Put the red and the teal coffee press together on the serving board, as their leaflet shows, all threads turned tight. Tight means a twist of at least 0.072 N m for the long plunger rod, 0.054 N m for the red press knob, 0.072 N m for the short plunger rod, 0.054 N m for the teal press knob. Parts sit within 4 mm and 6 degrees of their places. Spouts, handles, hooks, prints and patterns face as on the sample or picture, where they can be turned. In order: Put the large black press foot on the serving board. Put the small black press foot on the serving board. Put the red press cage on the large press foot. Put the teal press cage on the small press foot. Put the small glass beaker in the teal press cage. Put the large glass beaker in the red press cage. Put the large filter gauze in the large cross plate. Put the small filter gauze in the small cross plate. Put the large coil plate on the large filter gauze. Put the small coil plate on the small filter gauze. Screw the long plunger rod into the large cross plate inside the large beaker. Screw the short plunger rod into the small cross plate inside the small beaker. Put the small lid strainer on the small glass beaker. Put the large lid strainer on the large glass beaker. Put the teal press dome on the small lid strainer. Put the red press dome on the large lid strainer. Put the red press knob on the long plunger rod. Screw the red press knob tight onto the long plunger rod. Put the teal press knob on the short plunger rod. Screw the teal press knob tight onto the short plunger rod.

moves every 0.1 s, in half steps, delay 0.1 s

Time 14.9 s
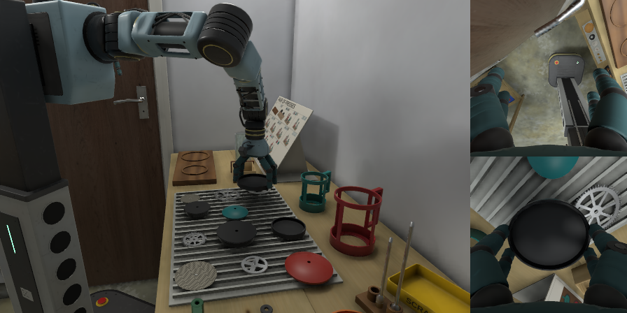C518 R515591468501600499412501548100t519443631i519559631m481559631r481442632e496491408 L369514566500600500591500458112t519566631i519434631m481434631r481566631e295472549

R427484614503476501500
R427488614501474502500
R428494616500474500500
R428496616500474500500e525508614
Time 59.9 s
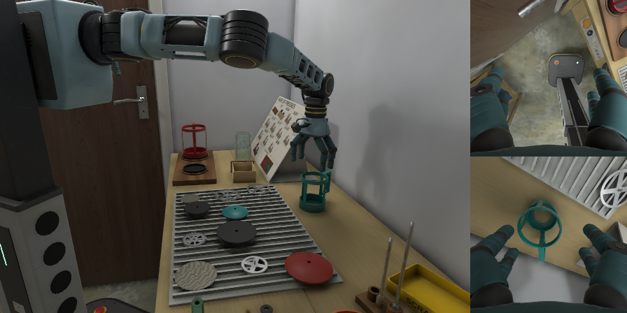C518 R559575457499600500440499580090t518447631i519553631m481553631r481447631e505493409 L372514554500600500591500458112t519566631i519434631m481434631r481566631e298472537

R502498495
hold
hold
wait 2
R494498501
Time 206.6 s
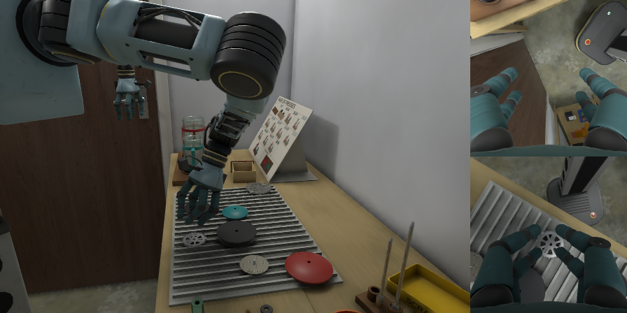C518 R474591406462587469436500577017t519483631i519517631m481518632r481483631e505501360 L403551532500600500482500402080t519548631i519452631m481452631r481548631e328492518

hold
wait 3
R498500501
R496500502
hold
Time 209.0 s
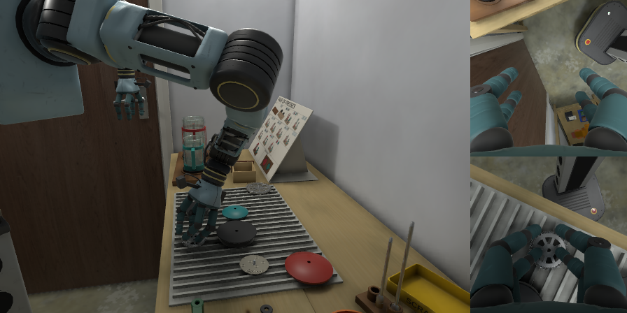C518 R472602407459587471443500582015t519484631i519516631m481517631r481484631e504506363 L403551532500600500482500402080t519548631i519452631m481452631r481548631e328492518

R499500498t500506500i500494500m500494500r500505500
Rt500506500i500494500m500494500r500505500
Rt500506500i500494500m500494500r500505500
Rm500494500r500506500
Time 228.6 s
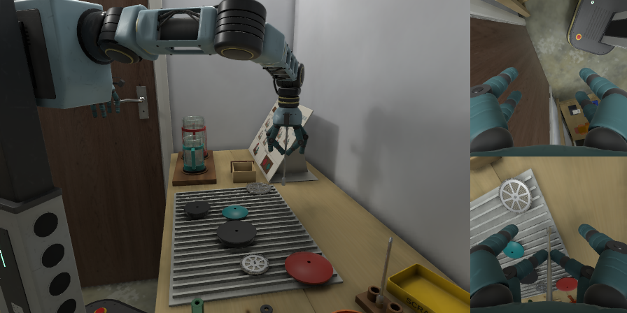C518 R538568466499600502598501482078t519453631i519547631m481509626r481492625e503489401 L374551546500600500482500402080t519548631i519452631m481452631r481548631e298494538

R433500557505404502500
R433502557506404503500
R433504557506406503500
R437512552507406501500
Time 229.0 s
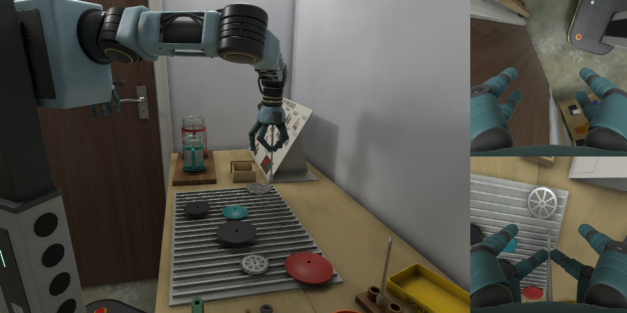C518 R527569476496600504592502539078t519453631i519547631m481509626r481492625e504491404 L374551546500600500482500402080t519548631i519452631m481452631r481548631e298494538

R443520546507410501500
R453526539505430502500
R463528529505456502500
R475526518503478501500
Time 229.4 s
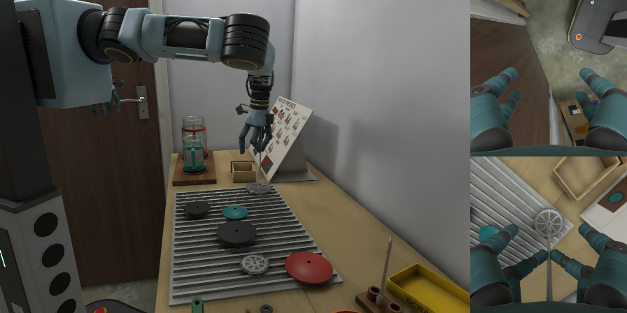C518 R517572484493600504562501578078t519453631i519547631m481509626r481492625e506494409 L374551546500600500482500402080t519548631i519452631m481452631r481548631e298494538

R487522509
R493514504
hold
R497500499
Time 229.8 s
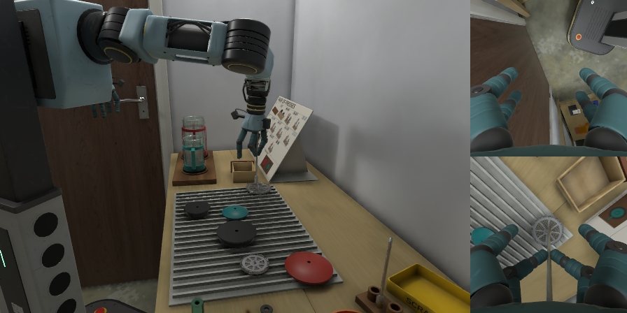C518 R515576486493600505557500582078t519453631i519547631m481509626r481492625e506496412 L374551546500600500482500402080t519548631i519452631m481452631r481548631e298494538

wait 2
R498498496
R500498496
R499498494
R499498494
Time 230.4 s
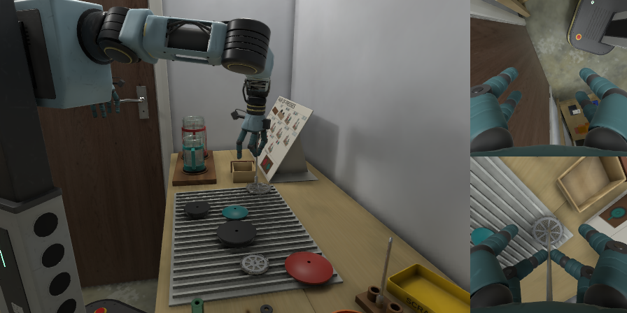C518 R515576486493600505557500582078t519453631i519547631m481509626r481492625e506496412 L374551546500600500482500402080t519548631i519452631m481452631r481548631e298494538

R498498492
hold
R499498494
hold
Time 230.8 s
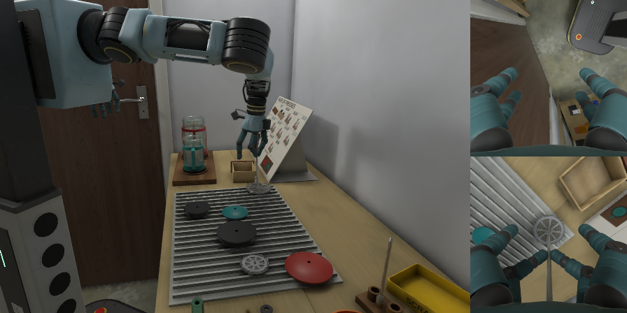C518 R515576485493600505557500582078t519453631i519547631m481509626r481492625e506496411 L374551546500600500482500402080t519548631i519452631m481452631r481548631e298494538

hold
hold
R502502499
R504504498
R504506498
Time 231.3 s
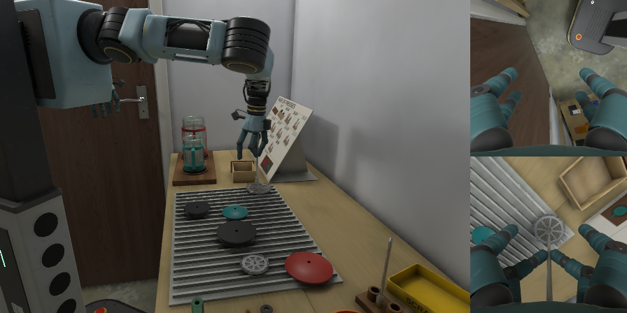C518 R516577485493600505557500582078t519453631i519547631m481509626r481492625e506496411 L374551546500600500482500402080t519548631i519452631m481452631r481548631e298494538

R502506499
R500508500
R499508498499500498500
R499508498
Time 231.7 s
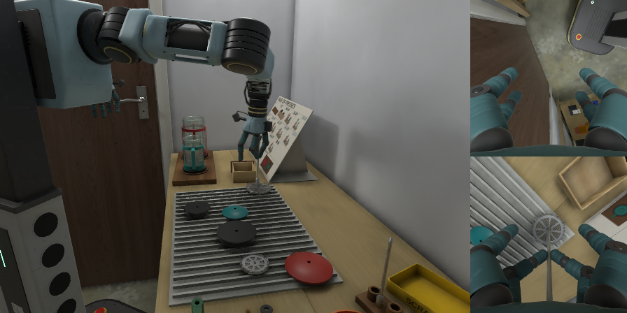C518 R516578485493600505558500582078t519453631i519547631m481509626r481492625e506496412 L374551546500600500482500402080t519548631i519452631m481452631r481548631e298494538

R499510498
hold
hold
hold
R499506498
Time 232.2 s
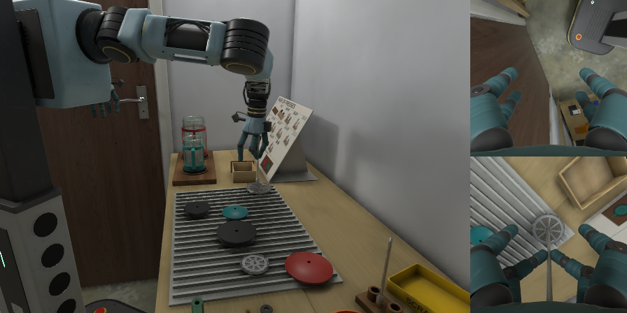C518 R516578485494600504558500582078t519453631i519547631m481508626r481492625e506497412 L374551546500600500482500402080t519548631i519452631m481452631r481548631e298494538

R496500497
R496496497
R496494497
R495490498
R495486498
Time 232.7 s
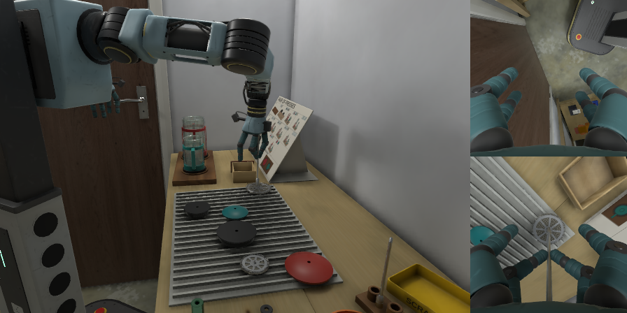C518 R516578485494600504558500582078t519453631i519547631m481509626r481492625e506496412 L374552546500600500482500402080t519548631i519452631m481452631r481548631e298494538

R495488498
hold
hold
hold
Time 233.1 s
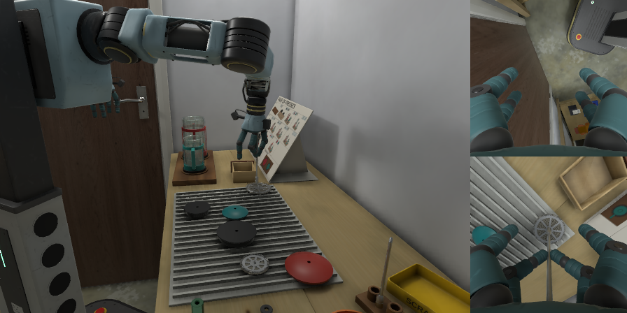C518 R515576485493600504558500582078t519453631i519547631m481509626r481492625e506496411 L374551546500600500482500402080t519548631i519452631m481452631r481548631e298494538

R498498501
hold
R496498502
hold
R496498502
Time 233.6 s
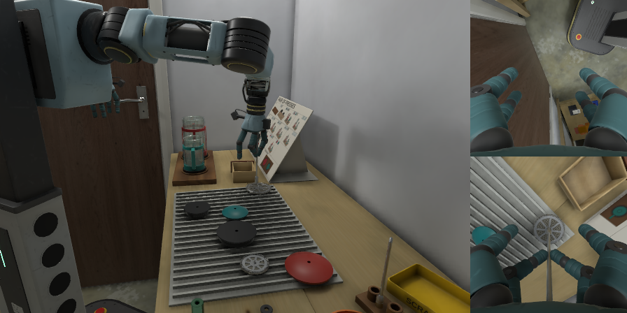C518 R515576485493600504558500582078t519453631i519547631m481509626r481492625e506496411 L374551546500600500482500402080t519548631i519452631m481452631r481548631e298494538

R496498502
hold
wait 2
R498502496
R500504496501500502500
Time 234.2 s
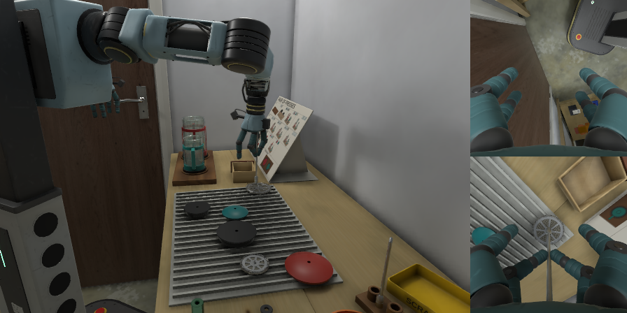C518 R515576486493600504558500582078t519453631i519547631m481509626r481492625e506496412 L374551546500600500482500402080t519548631i519452631m481452631r481548631e298494538

R501506493
R500508496
R498508496
R499508498
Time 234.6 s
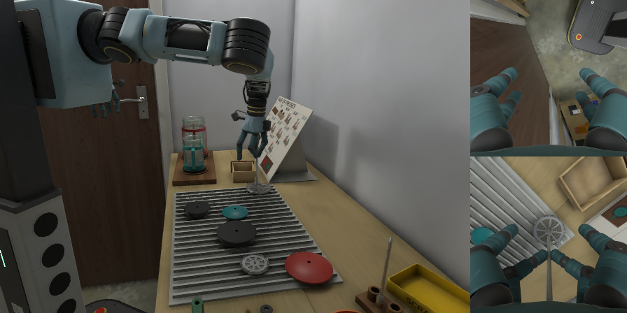C518 R515577485493600505558500582078t519453631i519547631m481509626r481492625e506496411 L374551546500600500482500402080t519548631i519452631m481452631r481548631e298494538

R499508498
R499508498
hold
hold
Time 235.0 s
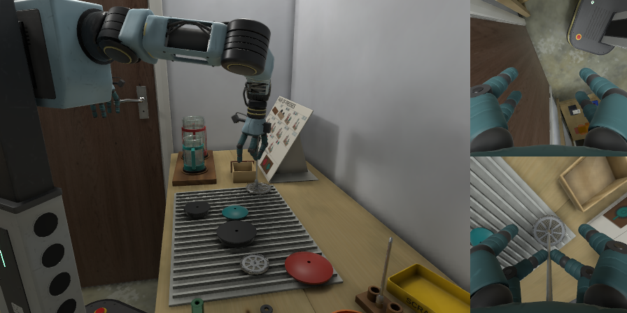C518 R516579485492600505557500582078t519453631i519547631m481509626r481492625e506497412 L374551546500600500482500402080t519548631i519452631m481452631r481548631e298494538

hold
R497498499
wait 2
R497494499
R498490501
R496486502
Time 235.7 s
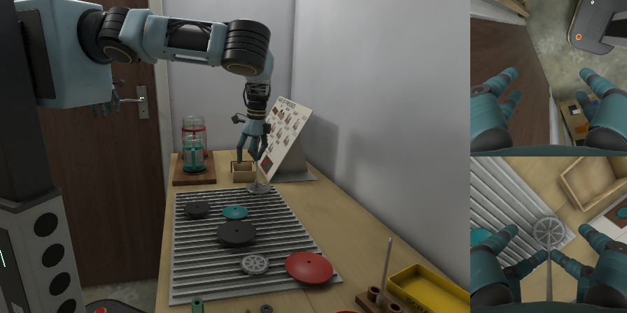C518 R515580485493600505557500582078t519453631i519547631m481509626r481492625e506497412 L374551546500600500482500402080t519548631i519452631m481452631r481548631e298494538

R496486502
R496486502
R496486502
R498490501
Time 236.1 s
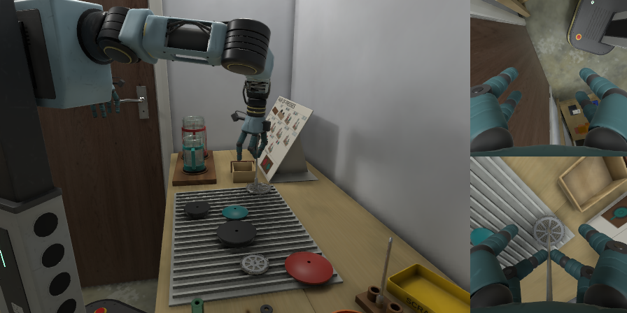C518 R515577485493600505558500582078t519453631i519547631m481509626r481492625e506496412 L374551546500600500482500402080t519548631i519452631m481452631r481548631e298494538

hold
hold
hold
R500500496
R502504492
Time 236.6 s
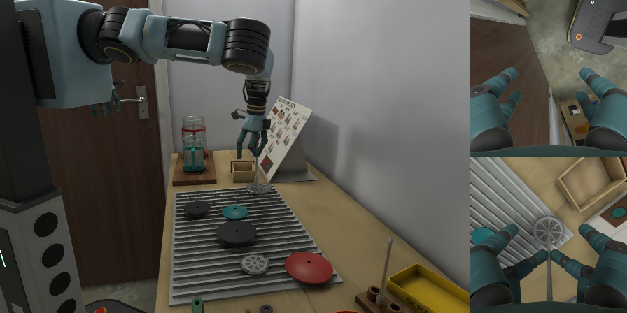C518 R515576486493600505558500582078t519453631i519547631m481509626r481492625e506496412 L374551546500600500482500402080t519548631i519452631m481452631r481548631e298494538

R504506491
R502506492499500498500
R500506496
R498508496
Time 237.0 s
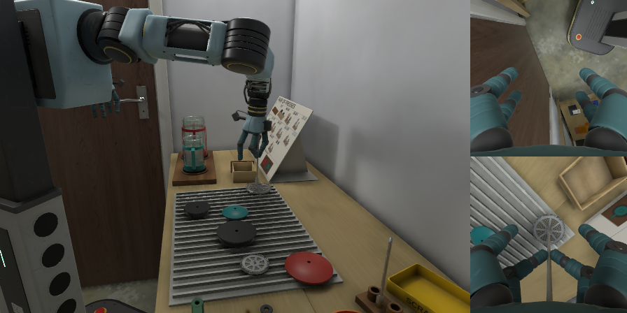C518 R516577485493600505557500582078t519453631i519547631m481509626r481492625e506496411 L374551546500600500482500402080t519548631i519452631m481452631r481548631e298494538

R499508498
R499510498
hold
hold
